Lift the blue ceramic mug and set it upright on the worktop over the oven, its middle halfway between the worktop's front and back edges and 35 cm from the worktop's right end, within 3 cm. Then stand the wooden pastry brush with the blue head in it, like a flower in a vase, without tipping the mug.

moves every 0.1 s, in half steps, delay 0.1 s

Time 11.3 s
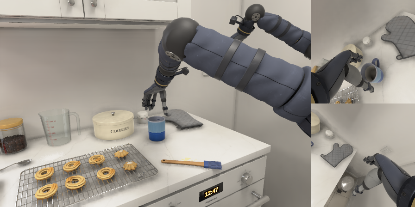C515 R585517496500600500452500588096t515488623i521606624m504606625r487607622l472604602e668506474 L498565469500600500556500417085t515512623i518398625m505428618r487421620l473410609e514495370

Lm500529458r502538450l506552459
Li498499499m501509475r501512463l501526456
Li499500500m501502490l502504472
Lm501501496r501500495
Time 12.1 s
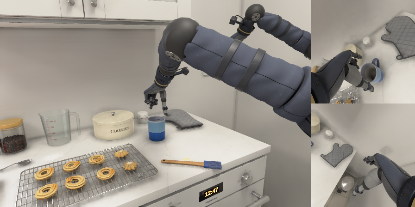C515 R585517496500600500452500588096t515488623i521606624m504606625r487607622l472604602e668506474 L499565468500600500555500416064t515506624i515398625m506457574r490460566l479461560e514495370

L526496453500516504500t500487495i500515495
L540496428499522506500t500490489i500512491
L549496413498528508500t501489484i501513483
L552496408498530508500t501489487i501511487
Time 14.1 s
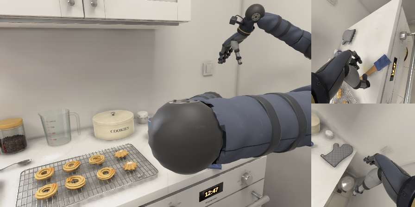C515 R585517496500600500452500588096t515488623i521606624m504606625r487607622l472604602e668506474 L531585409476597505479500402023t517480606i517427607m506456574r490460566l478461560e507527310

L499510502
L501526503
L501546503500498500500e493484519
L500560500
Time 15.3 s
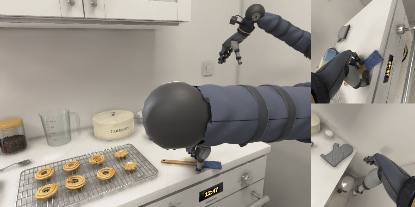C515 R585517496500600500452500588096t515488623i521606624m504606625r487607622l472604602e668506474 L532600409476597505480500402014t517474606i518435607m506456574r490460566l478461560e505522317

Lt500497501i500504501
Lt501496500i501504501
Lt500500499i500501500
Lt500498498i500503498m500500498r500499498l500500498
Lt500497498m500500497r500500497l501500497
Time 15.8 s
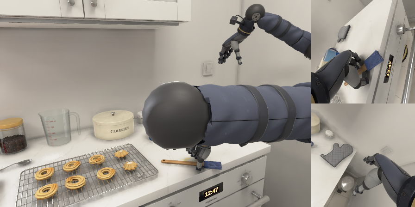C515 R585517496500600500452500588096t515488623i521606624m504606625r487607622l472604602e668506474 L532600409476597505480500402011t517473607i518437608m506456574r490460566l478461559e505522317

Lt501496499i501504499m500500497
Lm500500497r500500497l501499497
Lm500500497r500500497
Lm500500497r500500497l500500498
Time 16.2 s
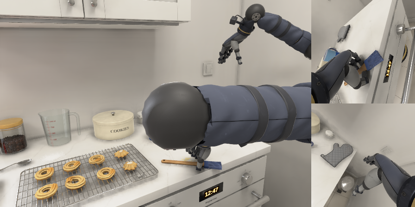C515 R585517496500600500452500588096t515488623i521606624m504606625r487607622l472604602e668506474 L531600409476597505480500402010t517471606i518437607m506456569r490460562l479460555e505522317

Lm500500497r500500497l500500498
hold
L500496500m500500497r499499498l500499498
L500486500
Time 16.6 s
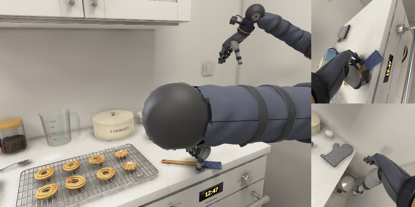C515 R585517496500600500452500588096t515488623i521606624m504606625r487607622l472604602e668506474 L531600409476597505480500402009t518471607i518437608m506456566r490460559l479460553e505522316

L500462507501494494500
L502436513504488486500m500499500r500499499l500499500
L500414519506482478500
L499402525508478475500
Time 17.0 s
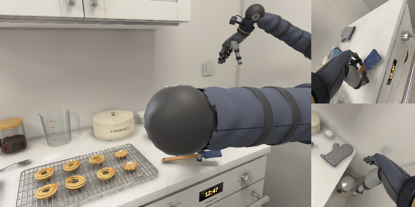C515 R585517496500600500452500588096t515488623i521606624m504606625r487607622l472604602e668506474 L532590411483598505486503401010t518471607i518437608m506456565r490459558l478459552e506523314

L495398532509478473500
L491400539507476472500e501464510
L488404548507476472500e500446523
L487412557507476472500e502432536
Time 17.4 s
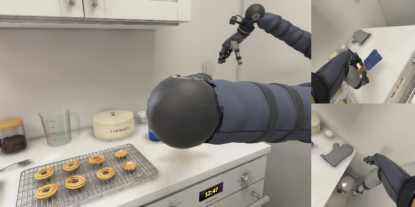C515 R585517496500600500452500588096t515488623i521606624m504606625r487607622l472604602e668506474 L531566420505599511507511401010t518471607i518437608m506455565r490458558l478459552e507516314

L482424570507476472500e504426549
L478436580507476472500
L475448585509476473500
L471458588509476473500
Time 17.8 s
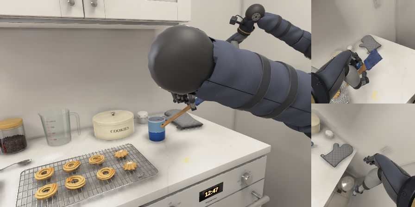C515 R585517496500600500452500588096t515488623i521606624m504606625r487607622l472604602e668506474 L527551437523596519527512405010t518471607i518437608m506455565r490458558l478459552e508501326

L470466587510476471500
L468472586510476471500
L464476584509476473500
L462480580509474473500
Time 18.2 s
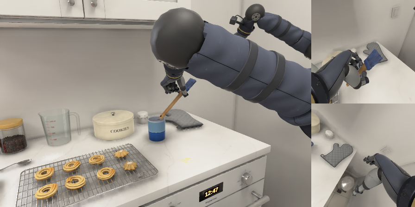C515 R585517496500600500452500588096t515488623i521606624m504606625r487607622l472604602e668506474 L522545454537589528544511411010t518471607i518437608m506455565r490458558l478459552e508496337

L460486579509474473500
L460492576509476473500
L460498572508476475500
L461504563507478476500
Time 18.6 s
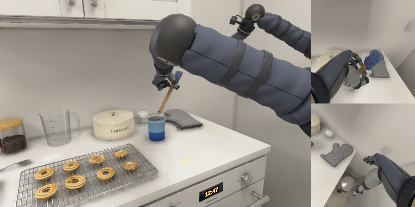C515 R585517496500600500452500588096t515488623i521606624m504606625r487607622l472604602e668506474 L513542474549576543562503422010t518471607i518437608m506455565r490458558l478459552e509497354

L470510543506482482500
L481514521504488489500
L490508506503494495500
hold
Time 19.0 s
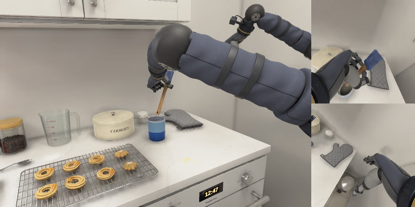C515 R585517496500600500452500588096t515488623i521606624m504606625r487607622l472604602e668506474 L509544481552570549569499428010t518471607i518437608m506455565r490458558l478459552e508499359

Lt499498499i501505498r500499500
hold
hold
L498510499
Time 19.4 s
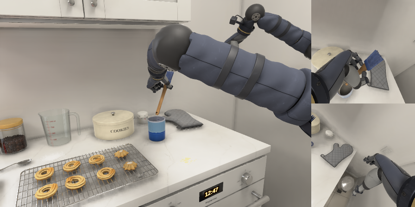C515 R585517496500600500452500588096t515488623i521606624m504606625r487607622l472604602e668506474 L509544480552570549569499428010t517471607i518437608m506455565r490458558l478459552e508499359

L497522498499500502500
L493542496498500503500
L492556493497502505500
L490568489496502507500
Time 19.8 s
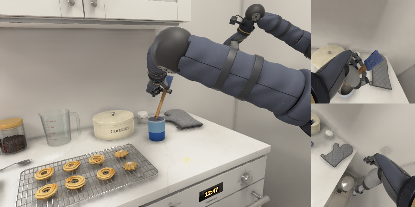C515 R585517496500600500452500588096t515488623i521606624m504606625r487607622l472604602e668506474 L508550480551571549569500428010t517471607i518437608m506455565r490458558l478459552e508501360

L488570488
L489566487498500503500
L488558486
L490540489
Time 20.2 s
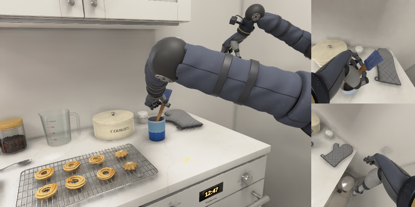C515 R585517496500600500452500588096t515488623i521606624m504606625r487607622l472604602e668506474 L505565477549574547569501427010t517471607i518437608m506455565r490457558l478459552e506505361

L494528494
L498514496
L499508497
hold
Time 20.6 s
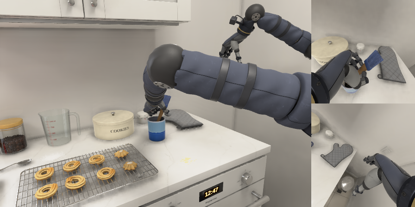C515 R585517496500600500452500588096t515488623i521606624m504606625r487607622l472604602e668506474 L504570476549574547569501427010t517471607i518437608m506455565r490457558l478459552e505509360

L500500500
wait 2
L502500501t500499499i500502499
L503500502t500500499i500501500
Lt500502500i500499500
Lt500503500i500497500
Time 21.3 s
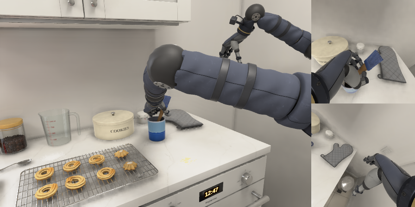C515 R585517496500600500452500588096t515488623i521606624m504606625r487607622l472604602e668506474 L504571476549574547569501427010t517471607i518436608m506455565r490457558l478459552e505509361

L500498500t500504500i500496499
L498498499t499507500i499492500m500501502r500500502l500500502
L492492493t498509501i498489500m500501505l501502503
L484486484t498507500m500501507r500503504l500501502
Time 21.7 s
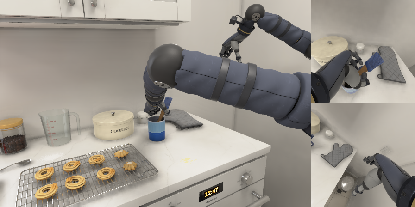C515 R585517496500600500452500588096t515488623i521606624m504606625r487607622l472604602e668506474 L504570476549574547569501427018t517476607i518431608m506456565r490458558l478459553e505509361

L472470472t499504500m500500506r500502504l501502503
L462454461t501501500m500500504r500500503l501502503e493498454
L457440458r500499503e498486452
L457432458m500500501r500500502l500500502e500484456
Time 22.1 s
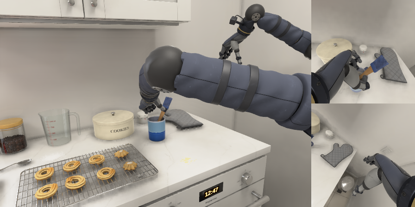C515 R585517496500600500452500588096t515488623i521606624m504606625r487607622l472604602e668506474 L498564471549574547569501427029t515483607i516423608m506457573r490460563l479461557e504509354

L463430464r500500502e500490461
L471434471e502488469
L479450481r500501501l500499501
L487468487r500501501
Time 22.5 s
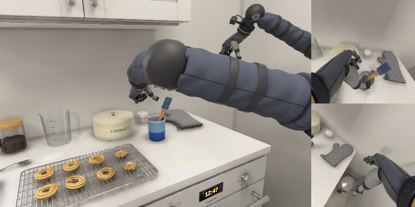C515 R585517496500600500452500588096t515488623i521606624m504606625r487607622l472604602e668506474 L490548462549574547569501427029t516483607i516423608m506457574r490459565l479461559e504506344

L494484494
hold
hold
hold
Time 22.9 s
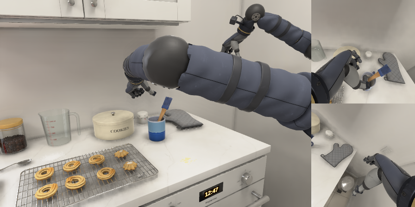C515 R585517496500600500452500588096t515488623i521606624m504606625r487607622l472604602e668506474 L488545461549574547569501427029t516483607i516423608m506457574r490460566l479461560e504506344

hold
hold
hold
hold
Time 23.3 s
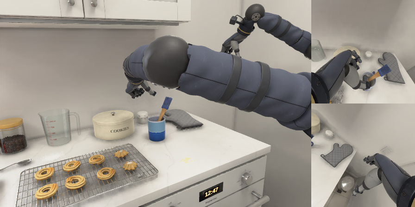C515 R585517496500600500452500588096t515488623i521606624m504606625r487607622l472604602e668506474 L488545461549574547569501427029t516483607i516423608m506457574r490460566l479461560e504506344

hold
hold
hold
hold
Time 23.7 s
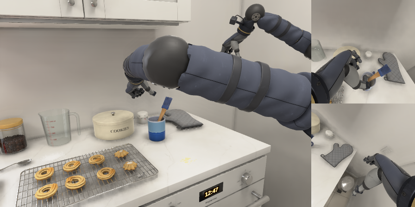C515 R585517496500600500452500588096t515488623i521606624m504606625r487607622l472604602e668506474 L488545461549574547569501427029t516483607i516423608m506457574r490460566l479461560e504506344

done
